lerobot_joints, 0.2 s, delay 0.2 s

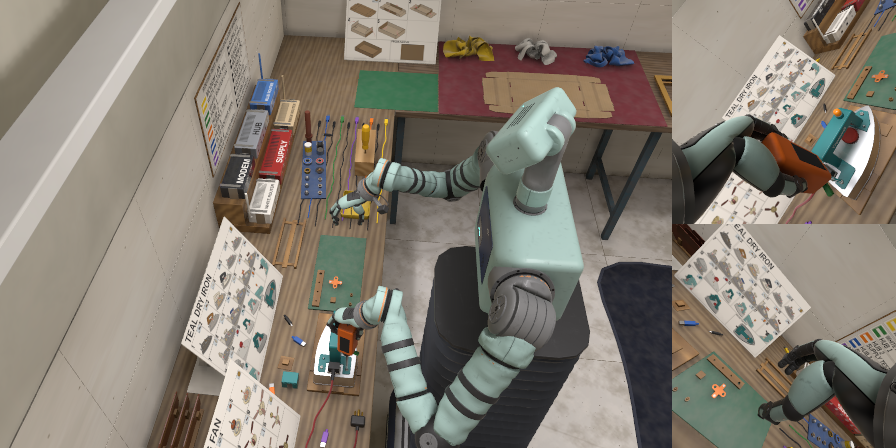R joints 12 30 -13 131 59 -120 73, 394 -230 271, 0 0 -100, 100 0 0, 52, tips 12 7 105, 20 71 106, 5 71 105. L joints 23 36 -39 132 56 -113 81, 364 120 250, 0 2 -100, -96 26 0, 36, tips 11 -11 105, 20 -59 105, 6 -59 104. Torso joints 401. Base. Camera 289 884 1487, 8 -67 -74, -99 -11 -1
{"right_j1.pos": 12.0, "right_j2.pos": 30.5, "right_j3.pos": -13.0, "right_j4.pos": 131.2, "right_j5.pos": 59.3, "right_j6.pos": -120.0, "right_j7.pos": 72.7, "right_grip.pos": 64, "right_thumb_x.pos": 12.4, "right_thumb_y.pos": 7.2, "right_thumb_z.pos": 104.5, "right_index_x.pos": 20.4, "right_index_y.pos": 71.3, "right_index_z.pos": 105.7, "right_middle_x.pos": 5.1, "right_middle_y.pos": 71.4, "right_middle_z.pos": 105.5, "left_j1.pos": 23.0, "left_j2.pos": 35.5, "left_j3.pos": -39.2, "left_j4.pos": 132.0, "left_j5.pos": 55.7, "left_j6.pos": -112.7, "left_j7.pos": 81.0, "left_grip.pos": 45, "left_thumb_x.pos": 11.2, "left_thumb_y.pos": -10.5, "left_thumb_z.pos": 104.5, "left_index_x.pos": 19.6, "left_index_y.pos": -58.9, "left_index_z.pos": 104.9, "left_middle_x.pos": 5.5, "left_middle_y.pos": -59.4, "left_middle_z.pos": 104.5, "t1.pos": 400.6, "forward.pos": 0.0, "left.pos": 0.0, "turn_left.pos": 0.0}

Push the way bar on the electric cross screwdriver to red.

{"right_j1.pos": 12.2, "right_j2.pos": 30.4, "right_j3.pos": -13.1, "right_j4.pos": 131.0, "right_j5.pos": 59.4, "right_j6.pos": -120.2, "right_j7.pos": 72.8, "right_grip.pos": 64, "right_thumb_x.pos": 11.7, "right_thumb_y.pos": 6.6, "right_thumb_z.pos": 104.3, "right_index_x.pos": 20.5, "right_index_y.pos": 71.7, "right_index_z.pos": 105.4, "right_middle_x.pos": 4.9, "right_middle_y.pos": 71.8, "right_middle_z.pos": 105.4, "left_j1.pos": 22.4, "left_j2.pos": 35.7, "left_j3.pos": -39.7, "left_j4.pos": 131.4, "left_j5.pos": 54.3, "left_j6.pos": -111.1, "left_j7.pos": 80.2, "left_grip.pos": 26, "left_thumb_x.pos": 14.8, "left_thumb_y.pos": -38.6, "left_thumb_z.pos": 98.5, "left_index_x.pos": 18.3, "left_index_y.pos": -47.9, "left_index_z.pos": 102.1, "left_middle_x.pos": 4.4, "left_middle_y.pos": -47.4, "left_middle_z.pos": 101.0, "t1.pos": 400.2, "forward.pos": 0.0, "left.pos": 0.1, "turn_left.pos": 0.0}
